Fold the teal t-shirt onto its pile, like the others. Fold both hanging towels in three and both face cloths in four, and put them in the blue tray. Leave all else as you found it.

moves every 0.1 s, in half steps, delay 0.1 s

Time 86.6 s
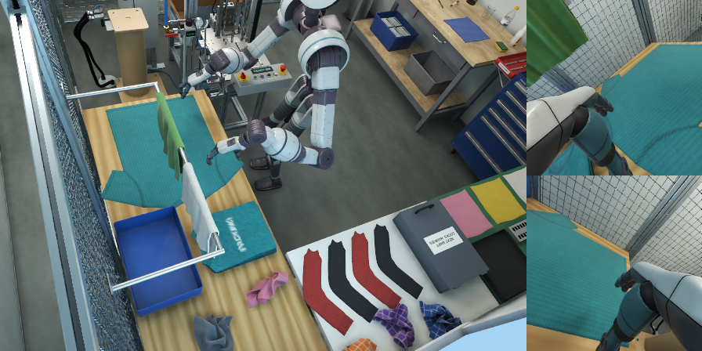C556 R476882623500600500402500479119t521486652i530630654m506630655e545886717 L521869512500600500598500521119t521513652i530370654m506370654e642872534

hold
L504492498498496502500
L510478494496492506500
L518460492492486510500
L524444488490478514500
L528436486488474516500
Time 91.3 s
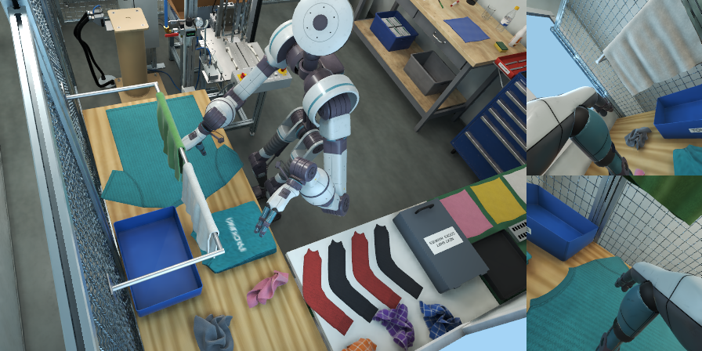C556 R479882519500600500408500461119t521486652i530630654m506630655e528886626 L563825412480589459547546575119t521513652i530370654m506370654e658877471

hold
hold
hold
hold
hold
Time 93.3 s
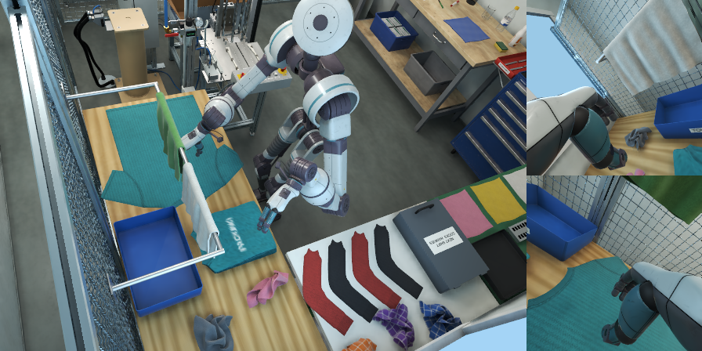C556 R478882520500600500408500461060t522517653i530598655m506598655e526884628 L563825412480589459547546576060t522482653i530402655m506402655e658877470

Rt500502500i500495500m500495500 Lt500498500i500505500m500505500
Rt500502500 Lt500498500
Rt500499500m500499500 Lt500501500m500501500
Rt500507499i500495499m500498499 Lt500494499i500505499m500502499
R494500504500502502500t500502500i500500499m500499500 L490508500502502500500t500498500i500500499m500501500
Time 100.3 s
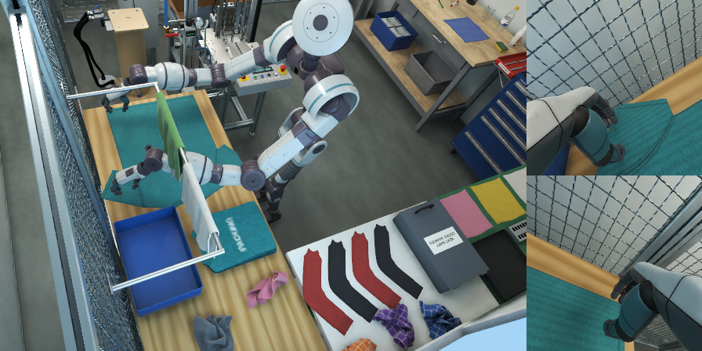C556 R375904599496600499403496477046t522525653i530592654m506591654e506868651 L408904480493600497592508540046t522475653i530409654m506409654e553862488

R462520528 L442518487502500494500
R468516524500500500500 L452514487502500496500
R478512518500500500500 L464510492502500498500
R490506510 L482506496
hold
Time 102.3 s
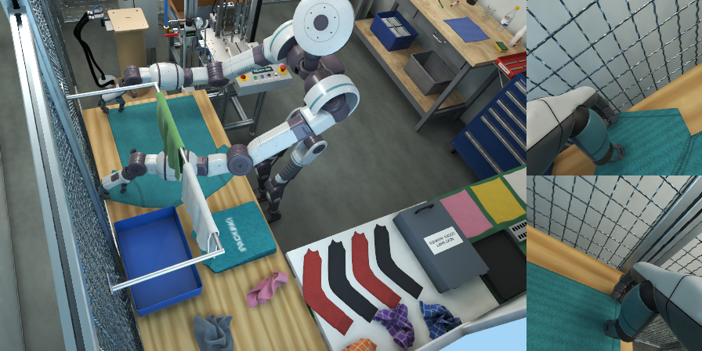C556 R369914605497600499403497477046t521525653i530592654m506591654e502865649 L396912478498600499592502539046t521475653i530409654m506409654e535846496

R498506500 Lt501501500
hold
R498508500
Lt501501500
Rt500500501
hold
hold
Rt501501500
hold
Lt501502501
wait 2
R500508500t500504500i500498501m500497500 L500510500t500497500i500503500m500503500
R502508500t500506500i500496501m500495500 L504510502t500494500i500504500m500505500
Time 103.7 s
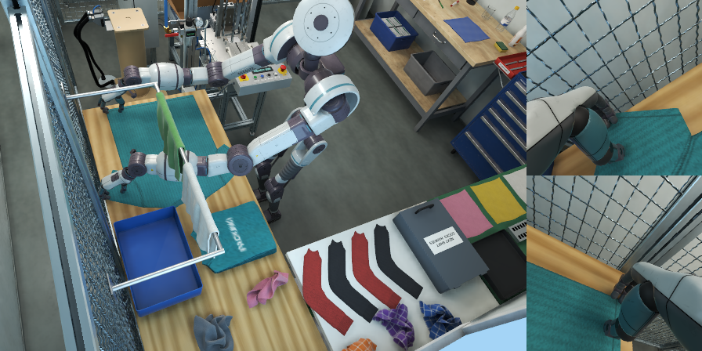C556 R368914605498600499403498477047t521524653i530592654m506591654e502864649 L396911478497600499592503539046t521475654i530409654m506409654e535846496

R504508500i500496500m500495500 L506510502i500504500m500505500
R506508502t500506500i500494500m500495500 L504510500t501495500i500504500m500505500
R504510502t500505500i500494500m500495500 L504510500t501495500i500504500m500505500
R502508502t500505500i500494500m500495500 L504510500t500495500i500504500m500505500
R504510500t500505500i500494500m500495500 L504510502t500495500i500504500m500505500
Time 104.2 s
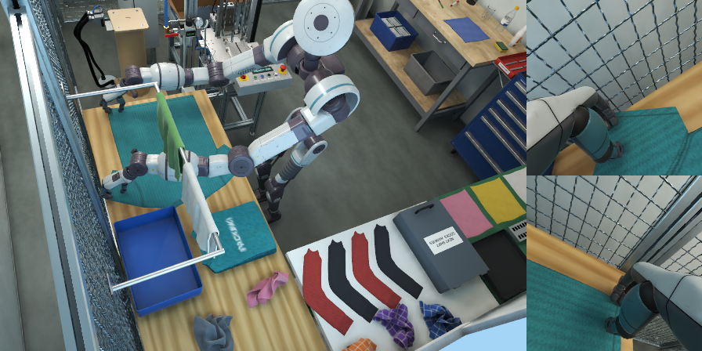C556 R370914605498600499403498477034t521530654i530585655m506584655e503865650 L397911478497600499592503539034t521470654i530414654m506416654e537848496

R504510500t500505500i500494500m500495500 L504510502t500495500i500504500m500505500
R504508502t500506500i500494500m500495500 L506510502t500494500i500504500m500505500
R504508502t501506500i500493500m500495500 Lt501494500i500505500m500505500
R504510502t500506500i500493500m500495500 L504510500t501494500i500505500m500505500
R504510502t500507500i500493500m500495500 L504510500t501494499i500505500m500505500
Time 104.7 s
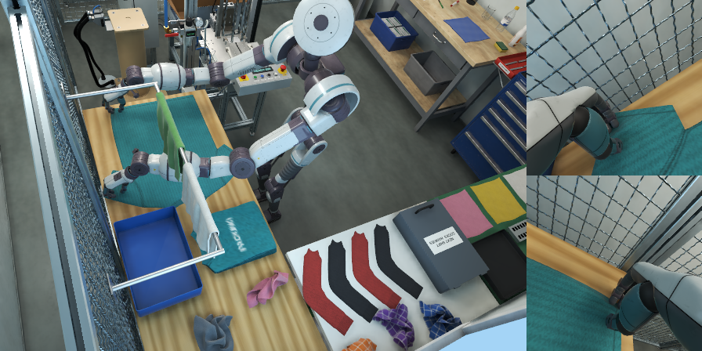C556 R371914605498600499403498477019t521536654i530576655m506577655e504866651 L398911479497600499592503540021t521463654i530421655m506424655e538850495

R504510502t500507500i500493500m500495500 L506510502t500493499i500505500m500505500
R504510500t500507499i500493499m500495500 L504510502i500505500m500505500
R504510500t500508499i500492499m500495500 L504510500t500495500i500505500m500505500
R504508502t500508499i500493499m500495500 L504510500t501496500i500505500m500505500
Rt501502500m500494500 L504510500t501496500i500505500m500505500
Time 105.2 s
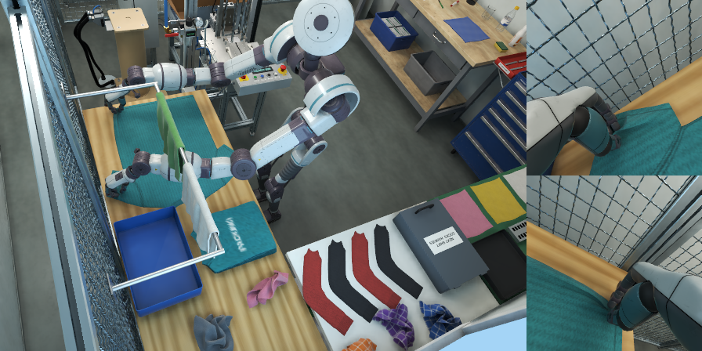C556 R373914605497600499403497477003t521544654i530566655m506569655e505867652 L400912479497600499592503539006t521456653i529428655m506431655e540852495

R500510502i500497499m500494499 Lt501495500i500506500m500505500
Rm500494499 Lt500495500i500506500m500506500
Rt502516495i499489496m500496497 Lt500495500i500506500
Rt503529490i499483493m500493496 L502512500t501493498i500506498m500503498
Rt505538484i498477489m501491494 Lt502479493i499515494m500508496
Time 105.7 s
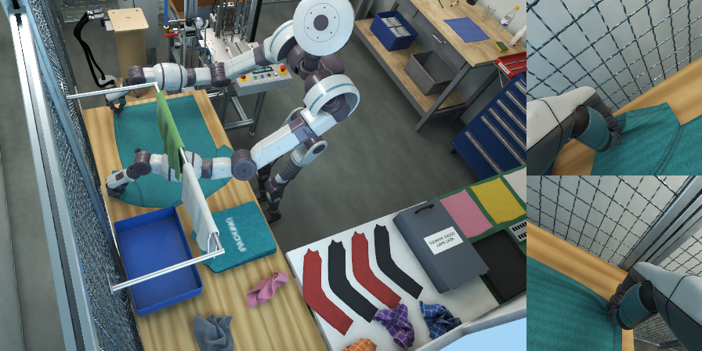C556 R373914606497600499403497477000t521544654i530562655m506563655e506867652 L400911480497600499592503539000t521453654i530434656m506438656e541852494

Ri498477489 Lt504467487i499522491m501511494
Lt505463484i499524489m501512494
hold
hold
L500510498
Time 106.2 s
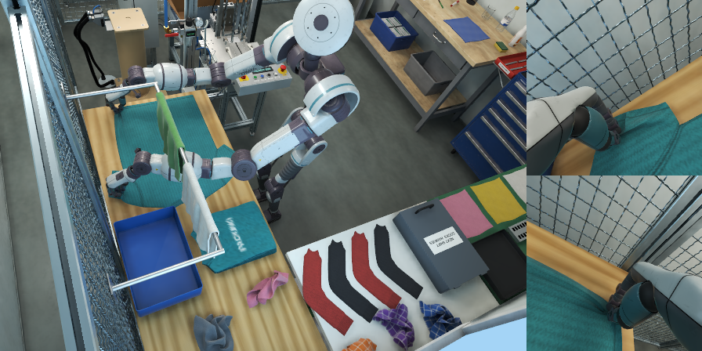C556 R373914606497600499403497477000t520546654i531561654m506562653e506867652 L400912480497600499592503539000t520451654i529436655m505439655e541852495

hold
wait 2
R502504502500500502500 L502498498498500502500
R504496504500500508500 L508486500496500506500
R508486506498500512500 L518470506494500510500
R512478508498500514500t505534485 L526456512494500514500
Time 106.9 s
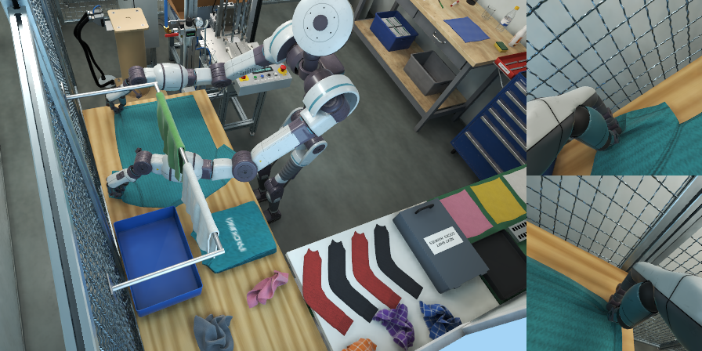C556 R373913606495600499403495477000t520548653i531559654m506562653e507869653 L401911480495600498592505539000t519450653i530437655m504439655e543855493

R514476510498500514500i498482491 L534454514496500514500
R516480510496500514500 L536458518496500512500
R516486508496500514500 L538462516494500512500
R516488508496500514500 L540466518494500514500e552534483
R518490510498500512500 L544470519494500514500e554528473
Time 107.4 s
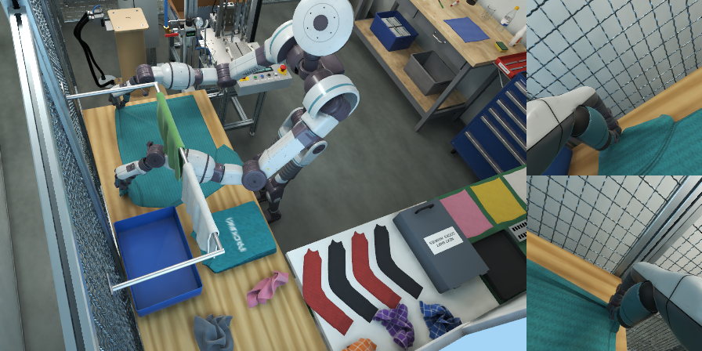C556 R376907608482598496404482477000t520549653i530559654m506564654e515873659 L408898483483598492590519539000t519450653i530437655m504439655e556865489

R520490510498500512500 L546470521494500512500e552524475
R520492510498500510500 L548474521496500512500e550526485
R518494510498500508500 L546476523496500510500e548528491
R518492510498500508500 L546478523496500510500
R520494510498500508500 L548478523496500510500
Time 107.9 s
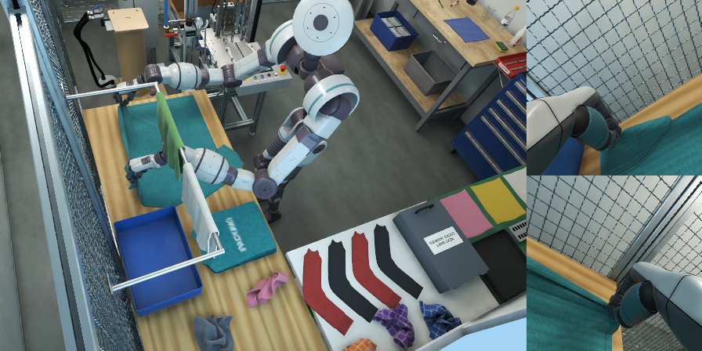C556 R380904610472596494407471478000t520549653i530559654m506564654e523877664 L420889488470595487587532538000t519450653i530437655m504439655e570872484

R520492510498500510500 L548476521496500510500
R518492510498500508500 L546476521496502508500
R516498508498500506500 L538484516498500506500
R510498506 L528488510498500504500
R506504502500500502500 L514496506
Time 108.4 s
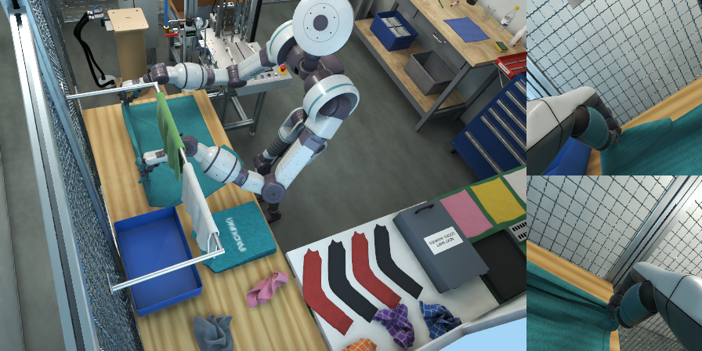C556 R385901613465593492409464479000t519550653i530559654m506564654e530880668 L431883493462591484584541536000t519450653i530437655m504439655e581879483

R500502500
hold
hold
hold
hold
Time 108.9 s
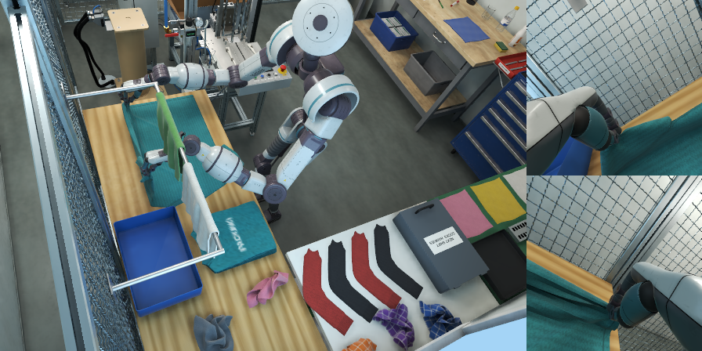C556 R385901613464593492410463479000t519550653i530559654m506564654e531881669 L433882494462591483583542536000t519450653i530437655m504439655e583879483

hold
hold
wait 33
R504500502500500502500 L510500504500500502500
R510500506500500504500 L522500510498500504500
R516500508498500506500 L538504516498500506500e536514498
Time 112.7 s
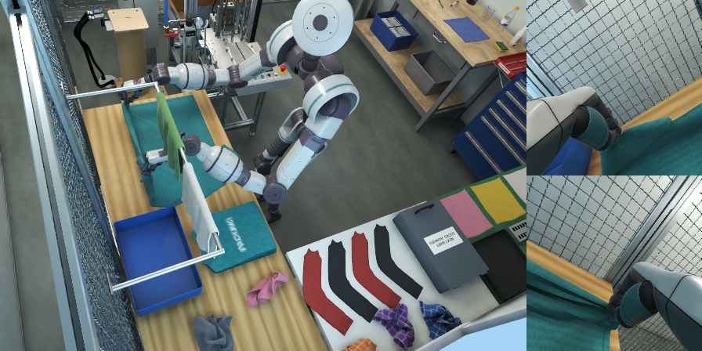C556 R386901613464593492410463479000t519550653i530559654m506564654e532881669 L434882494461591483583542536000t519450653i530437655m504439655e584880483

R520500512498500508500 L546504519498500506500
R522500512498500510500 L550506519498500506500
R522504510498500510500 L550508521496500506500
R520504510498500510500 L550512521496500508500
R520502510498500510500 L550514521498500508500
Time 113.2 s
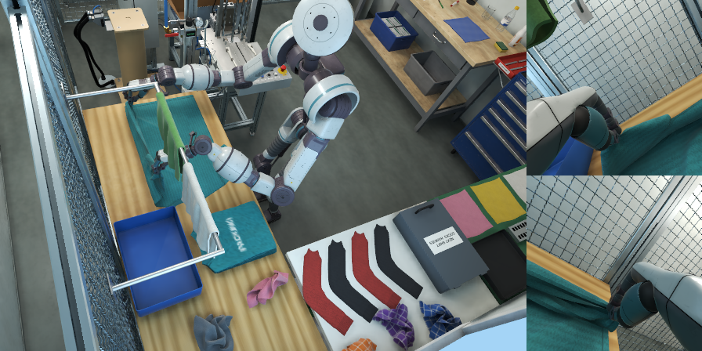C556 R390901615457590490413456479000t519550653i530559654m506564654e539884672 L445883498456588481581548535000t519450653i530437655m504439655e595884484

R522502510498500510500 L548516521498500506500e554516505
R522504508498500510500 L548516521496500506500e552512505
R518506508498500508500 L544522519496500506500
R516510508498500506500 L542530519498500504500
R516514508498500504500 L536536516
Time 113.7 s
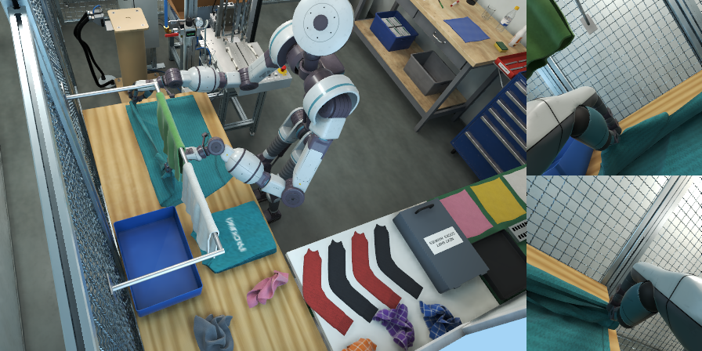C556 R396902618449585488417448480000t519550653i530559654m506564654e548886673 L458887504451584479577554533000t519449653i530437655m504439655e610889487

R514516506500502504500 L534540514500500502500
R512516506500502504500 L530542512498500504500
R512520504500500504500 L528546510e542508511
R510518504498500504500 L526546510498500502500
R510518504498500504500 L524544510500500502500
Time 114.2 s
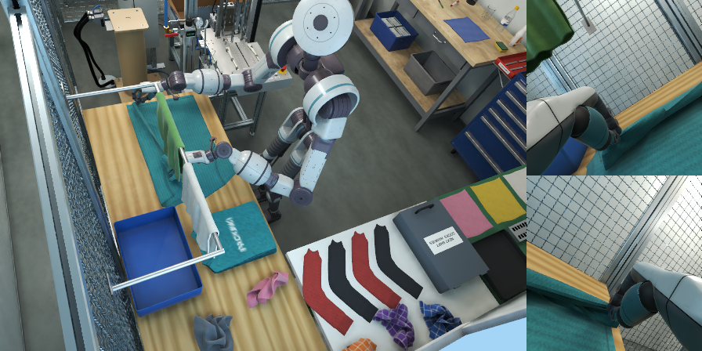C556 R399906620446583488419445481000t519550653i530558654m506564654e555889673 L466898507449583478576556533000t519449653i530437655m504439655e622892491

R508516504 L518538510500500502500
R506512502500500502500 L512528506
L506514502
R500504500
hold
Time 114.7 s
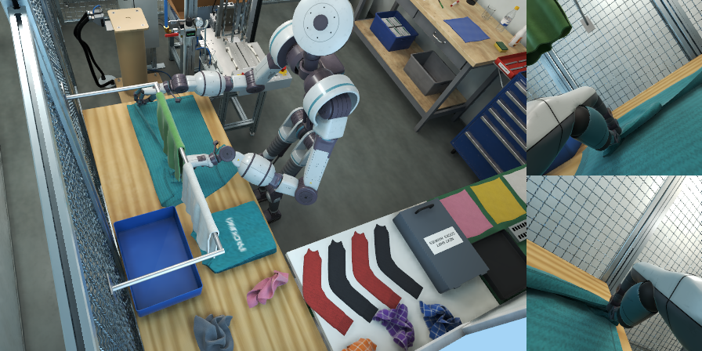C556 R401909620444582487420443481000t519550653i530558654m506564654e558890673 L470906509448582477575557533000t519449653i530437655m504439655e628893494

L500500500
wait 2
Rt506531486i499481491 Lt506467485i499522489
Rt504518493i499495498m500499498 Lt505480491i500511495m502501497
Rt503495499i500516502m500514500 Lt503506499i500487501m500482501
Rt503479501i501528502m500520501 Lt502521501i500477501m501477500
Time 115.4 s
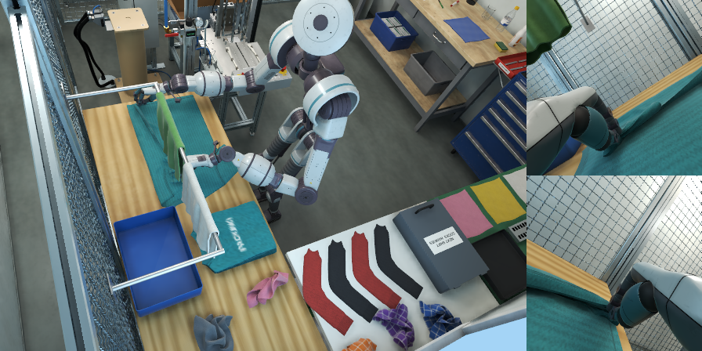C556 R401909620444582487420443481000t518550652i529560654m506565654e558890673 L470906509448582477575557533000t520448653i530438654m505437654e628893494

Rt504477501i501527501m500524501 Lt502525502i500476501m501472501
Rt501479501i500518499 Lt500522501i500481500m501484500
Rt500490500i500509499 Li500489500
Li500495499
hold
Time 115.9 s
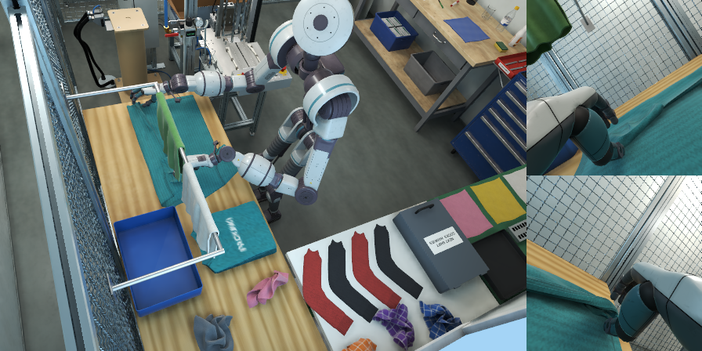C556 R401909620444582487420443481044t522526653i530590655m506591654e558890673 L470906509448582477575557533045t521474653i530410655m506409655e628893494

hold
hold
Rt499498500
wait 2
R502500500
R508498504 L508500504
R516496508 L516498506
R526492510t500498501 L526494510500500502500
R532488512t500499500 L532488512e526498494
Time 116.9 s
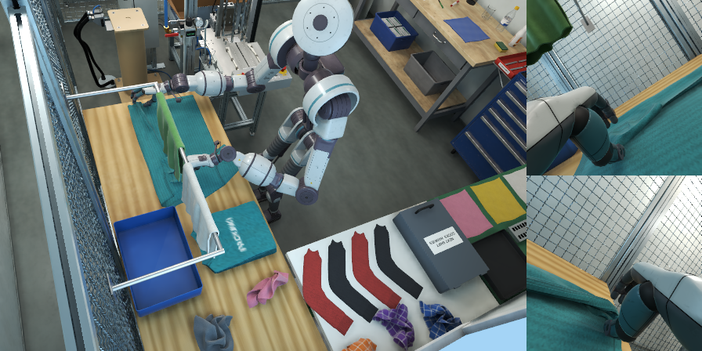C556 R402909621444582487420443481046t521524653i530591655m506591654e559890674 L472906510448582477575557533046t521475653i530409654m506409655e630893494

R534484514502500498500t500501500 L536486514500500498500e524496490
R534480514502500494500 L534482514502500492500e516496490
R530478512502500490500 L530480514504500490500
R530478512502500488500 L528478512504500490500
R528476510502498490500 L528476512504500490500
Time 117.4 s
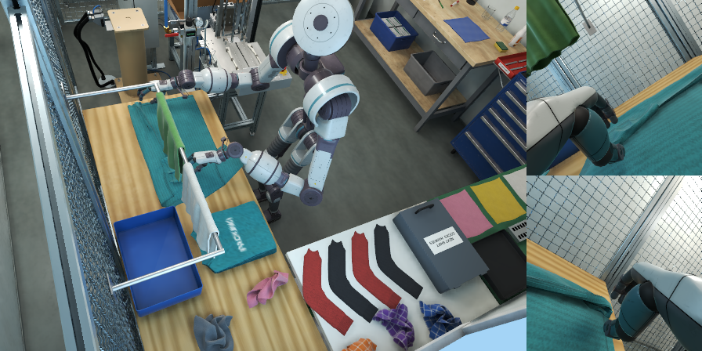C556 R411904625447584488418446481046t521524653i530591655m506591654e565889679 L481902513450584479577554533046t521475653i530409654m506409655e635893493

R528474508502498490500 L528474512504500490500
R524478508502500492500 L522478510
R516484506502500494500 L514484506502500496500
R508492504 L508494502
L502496502500500498500
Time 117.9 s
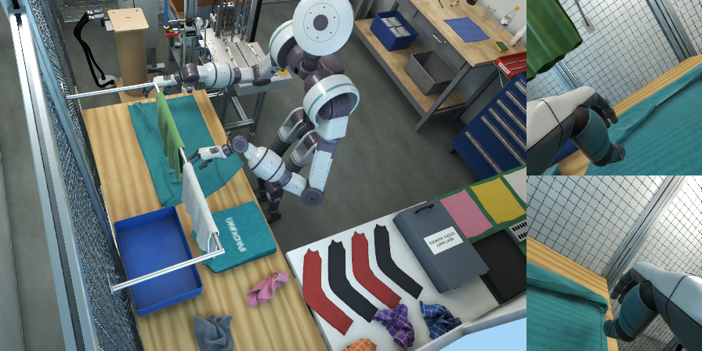C556 R418899627454588489414453480046t521524653i530591655m506591654e567886686 L487897516456588481581548535046t521475653i530409654m506409655e636892492

hold
hold
R512500504500500496500t500502500i500498500m500498500 L514500504502500496500
R526500510502500492500t500505500i500495500m500495500 L530500512504502492500
R544498519502500486500 L550498521504504488500e520494488
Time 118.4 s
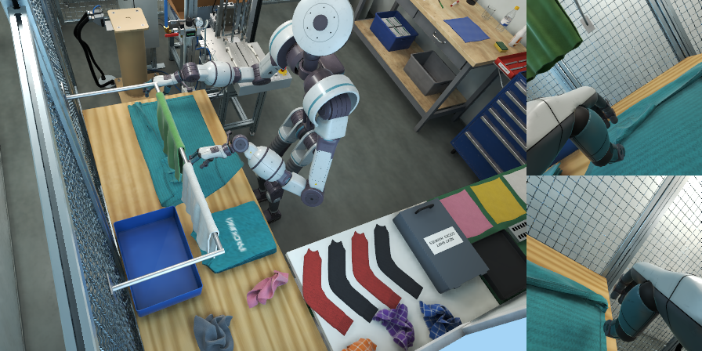C556 R419899627455589490414454479046t521525653i530591655m506591654e567885687 L489896517458589482581546535046t521475653i530409654m506409655e636892492

R556498523504500482500t500505500i500496500m500496500 L562498527506504484500e524494488
R562498523504500480500m500499500 L568498527506504480500e526494492
R562498525504500478500t501510498i500494499m500497499 L568500527508504478500e524494496
R564500527504500478500t500501500i500499500m500499500 L568502529508504478500e520496496
R566502527506500476500 L566504529508504476500
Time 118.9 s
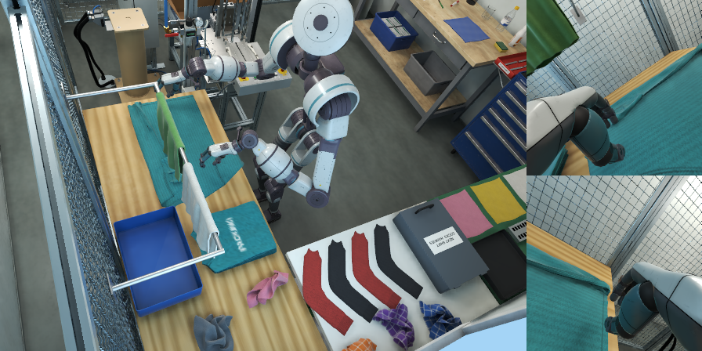C556 R434898633469595492408468478032t522532653i530584654m506585654e573881696 L505896524470595488588532534046t521475653i530409654m506409655e643891490

R568502527506500476500 L566506529508504478500
R566502527504500480500 L564506529506504480500
R568514527504500482500 L564516527506504482500
R566522527504500484500 L560524527504504484500e532494500
R564530525504500486500 L554530525504504486500e532492500
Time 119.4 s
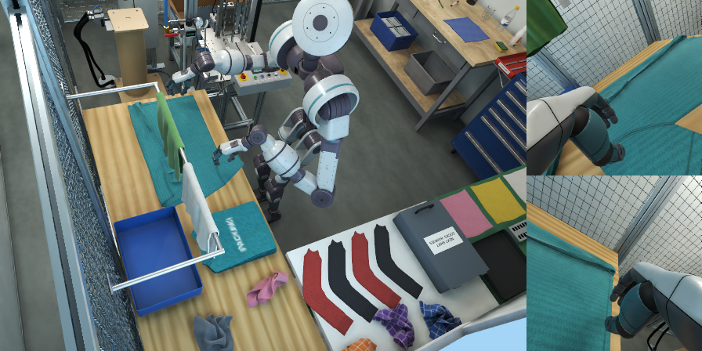C556 R452900641486599497404486478032t521532653i530584655m506585654e580875706 L523899532487599496594514532046t521475653i530409654m506409655e650890491

R558536523502500486500 L546534523504502486500e530494502
R546534519502500488500 L536532516504502488500
R532526512502500492500 L524524512502502492500
R518516506 L512514506
hold
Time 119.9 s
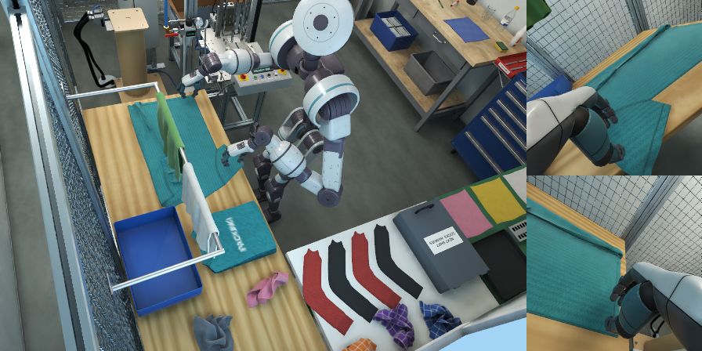C556 R466908646496600499403496477032t521532653i530584655m506585654e591871710 L534906537497600499595503530046t521475653i530409654m506409655e658888491

R500500500500500498500
R498500500
hold
L500502500
R500506502 L498508500
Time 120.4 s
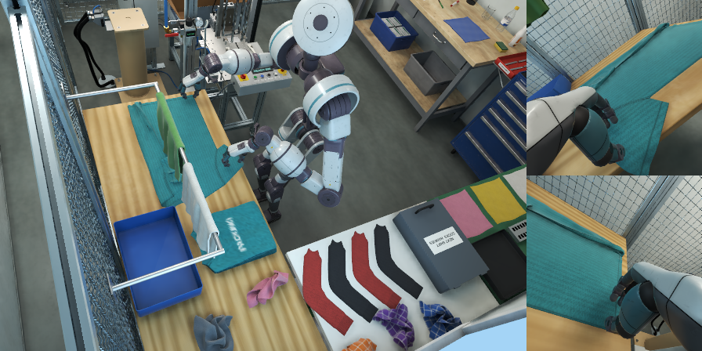C556 R467908646498600499403497477032t521532653i530584655m506585654e591871710 L535907537497600499595503530046t521475653i530409654m506409655e658888491

R498514504 L496514498
R498518506 L496516498
R496518506 L496516498
R496518506 L498516500
R498516506 L498516500
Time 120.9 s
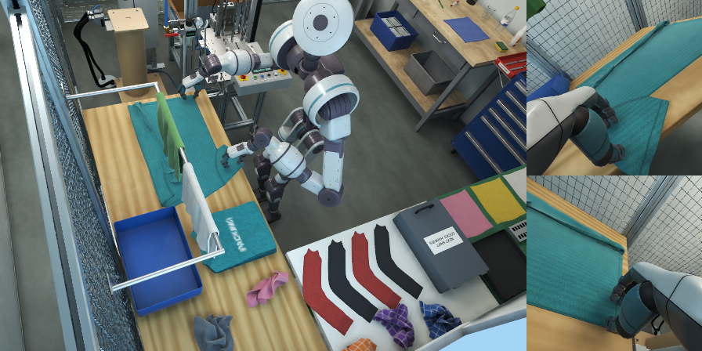C556 R466912647498600499403497477032t521532653i530584655m506585654e592871709 L534910537497600499595503530046t521475653i530409654m506409655e659888491

R500512504 L498512500
R500508502 L500510500
hold
L498506498500500500500
Rt499498500 Lt501500500
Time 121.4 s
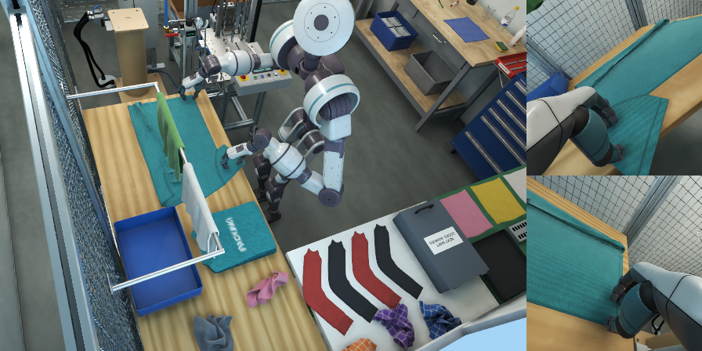C556 R466913648498600499403498477032t522532653i530584655m506585654e592871709 L534912537498600499595502530046t521475653i530409654m506409655e659888492

R500506500 Lm500500499
L500504500
R500504500
Rt499498501m499500500
Lt501499501
Rt499498501 Lt500498500i500501500
R500506500 Lt501494499i500503500m500501500
Rt499497500 Lt500493499i500504500m500502500
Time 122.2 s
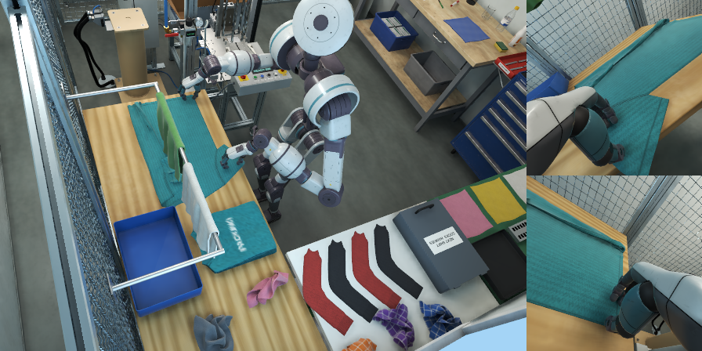C556 R466913648498600499403498477032t521532653i530584655m505585654e592871709 L534912537498600500595502530046t521475653i530409654m506409654e659888492

Lt500495499
Rm501500500 Lt500498500i500501500
Rt500500501i500499500m501499500 Lt500497500i500502500m500502500
R498506500t500504500i500495500m500495500 L498504500t501487498i499508498m500505499
R496506500 L494504498t502476494i499515496m500509498
R494506500t500506500i500495500m500495500 L492504498t503471491i499518495m500511497
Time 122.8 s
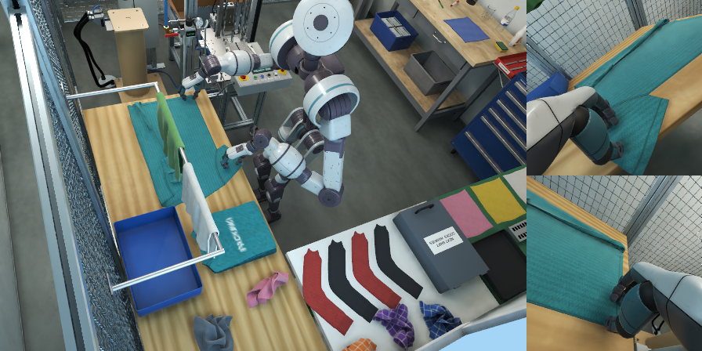C556 R466913648498600499403498477031t521532653i530583655m506583654e592871709 L534912537498600499595502530034t521468652i530415654m506412654e659888492

R492506500i500495500m500495500 L492504498t502479493i500515496m500510498
R492506500i500495500m500495500 L494502498t501488496i500510498m500507499
R494506500t500507499i500495500m500495500 L494504498t501490497i500510498m500505500
R494506500t500507499i500495500m500495500 L494506500t502488496i500512497m500505500
R494506500t500507499i500495500m500495500 L494506500t502486495i500514496m500505499
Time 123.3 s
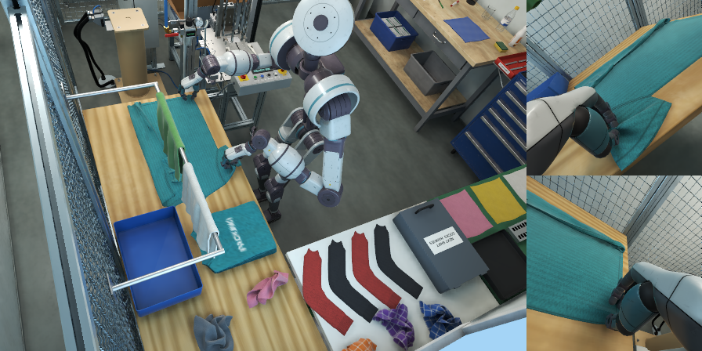C556 R465913648498600499403498477019t521536654i530575655m506575654e590872709 L532913536497600499595503530000t523447647i529427652m506425651e658888492

R494506500t500505500i500495500m500495500 L494508498t502485494i500515495m500506499
R494506500t500504500i500494500m500495500 L494508498t502484494
R494506500t500505500i500494500m500495500 L492506498t502483493i499516494m501504499
R494506500t500506500i500494500m500495500 L492506498t502482493
Rt500506500i500493499m500495500 L492506498i499517494m500503499
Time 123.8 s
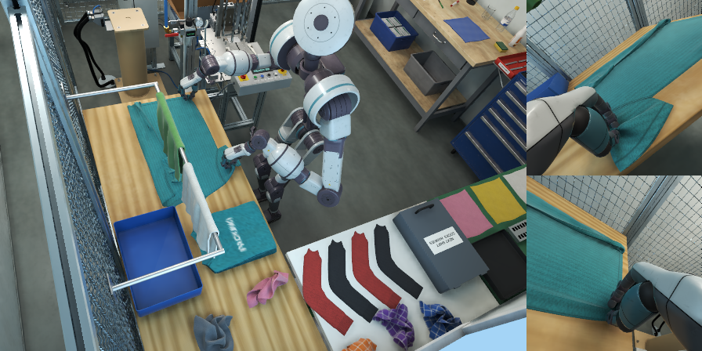C556 R464913648498600499403497477005t522542654i530567655m506568655e589872709 L531913536497600499595503530000t523446648i530428653m506432651e657889492

R496508500t499507500m500495500 L492506496
R498508500t499508499m500495500 L492506496t503482493i500518494
R498506500t500510497i500494498m500497499 L494506498t503481492m500504499
Rt502523492i499485494m501493496 Li500518493
Rt504534486i498478490m501489494 L496506500t503480491i500519492
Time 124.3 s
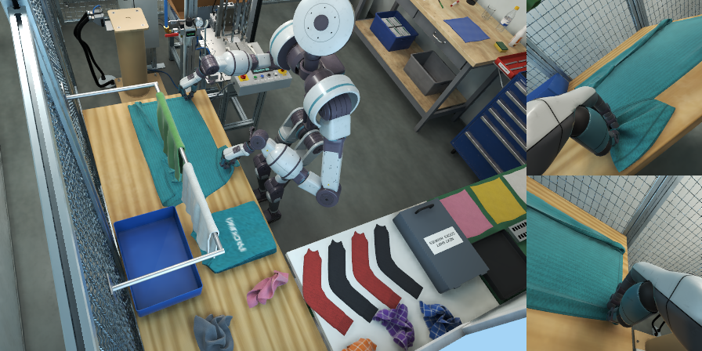C556 R463913647498600499403498477000t521545655i530564655m505563655e589872709 L529912535497600499595503530000t522447649i529428654m506433651e655889492

Rt504538484i498476489m501489494 Lt503479492m501504499
Rt504537484 Li501519493
hold
Ri498476489 L498504500t503479491i500521492m500505498
R498506502 Lt502478490m500505498
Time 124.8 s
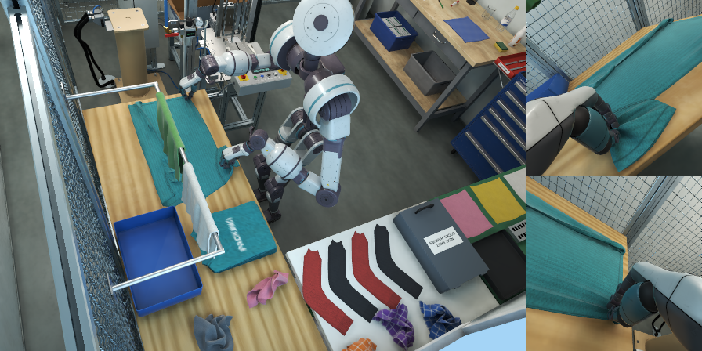C556 R463913647498600499403498477000t521547654i530563655m505561654e589872709 L529912535497600499595503530000t523446650i530428654m506433652e655889492

L500506500m500505498
L500506500
Li500522491
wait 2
R498500502504502498500 L498496498500500496500
R496490500506502498500 L494482498500500494500
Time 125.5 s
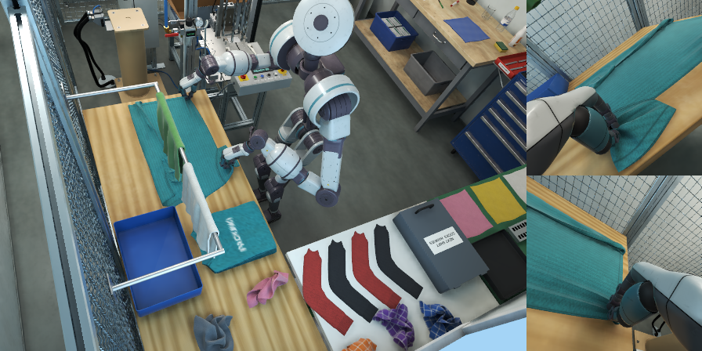C556 R463913647498600499403498477000t521547654i530562655m505561654e589872709 L529912535497600499595503530000t522447650i529428654m506434652e655889492

R490480496510502496500 L486466494502498494500t503477490
R488472496512504494500 L480456492502498492500m500505498
R484472494512504492500 L474456488502498492500
R482474492512504492500 L470456486502498492500
R480478492512504494500 L468458486502498492500m501505498
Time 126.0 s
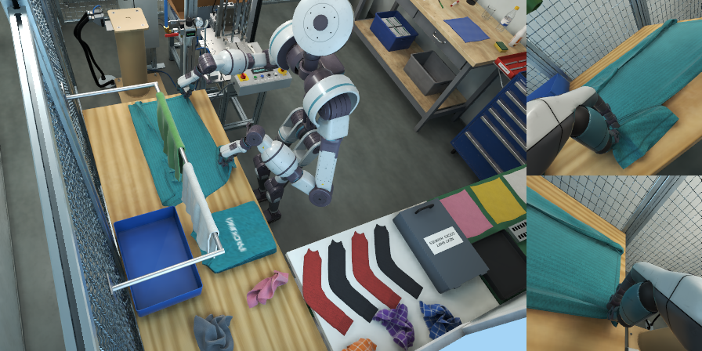C556 R461908647502600507402503480000t521547654i530562655m505561654e580872709 L525904534502600501595498531000t522446650i529428654m505434652e645891493

R480480492510502494500 L466460486502498492500i500523491
R480482492510502494500 L464464484
R480484492510504494500 L460468482500498496500e436500493
R478486492508504494500 L458472481500498496500m500505498e436498493
R476488490506502496500 L456474479502498496500t502476489e438496495
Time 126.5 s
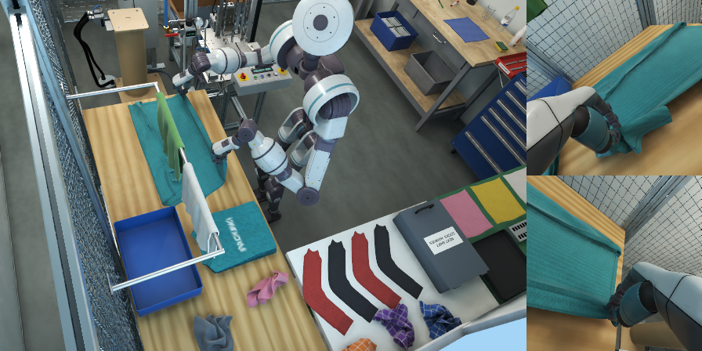C556 R456903645508598517402510484000t521548654i530562655m505561654e567872707 L517894530508600502594492532000t523447651i532429655m506435652e628893493

R476488490506502496500 L456476479502498496500
R478490490508502496500 L456476479500498496500
R476490490508502496500 L456476479500498498500
R476492492506502496500 L456478479502498498500m501505498
R480492492504502498500 L464482484
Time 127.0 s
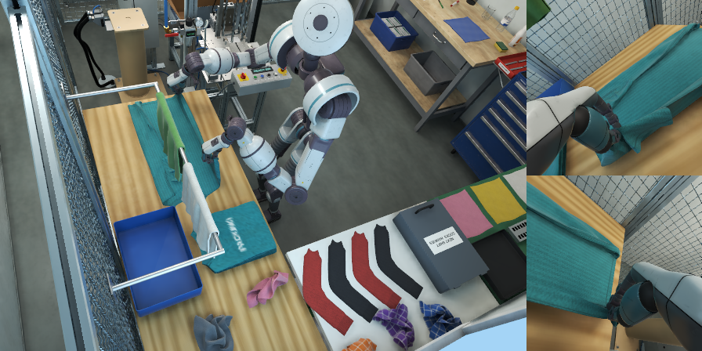C556 R450900642512597523402515487000t521548654i530562655m505561654e555872703 L505887524511599503593489534000t523447651i532429655m506436652e612891492

R486494496504502498500 L474488490500500498500
L488494494m500505497
hold
hold
R500500500
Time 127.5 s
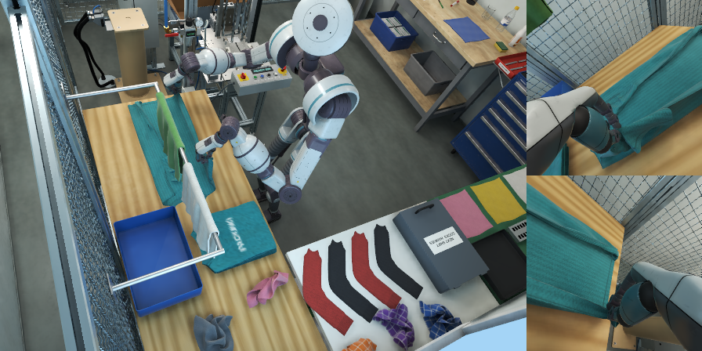C556 R447898641514596525402517489000t521548654i530562655m505561654e550872701 L499884522513599504593487534000t523447651i532429655m506436652e605890492

hold
hold
hold
hold
hold
hold
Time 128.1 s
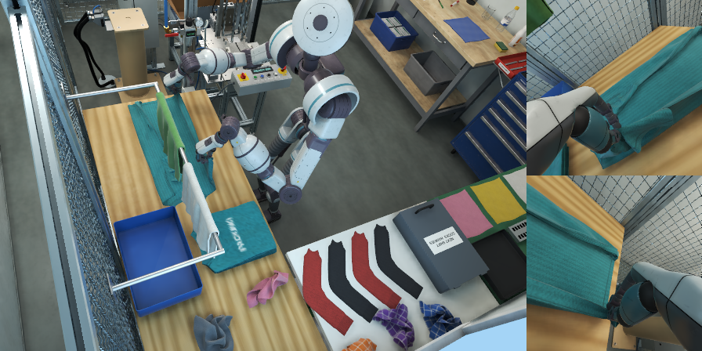C556 R447898641514596525402517488000t521548654i530562655m505561654e550872701 L499884522512599504593487534000t523447651i532429655m506436652e605890492

hold
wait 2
R494500496 L490502496
R484502494502500498500 L478502490500498498500
R474504490502502494500 L464506484
R468506486502502492500 L456510481502498496500
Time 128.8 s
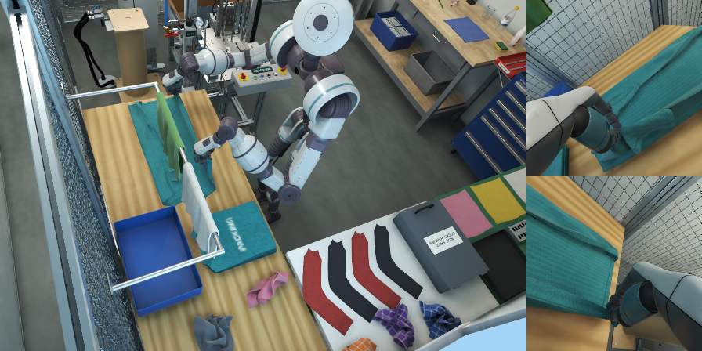C556 R445898640515596526402518489000t521548654i530562655m505561654e548872700 L497884520513599504593486535000t523447651i532429655m506436652e604890492

R466506484504502494500 L452514479502496496500
R466508486504504494500 L454516479502496496500
R470510488504504492500 L456520479502496496500
R472512488502502492500 L458522479502498496500
R472514490502502494500 L458528481502498498500
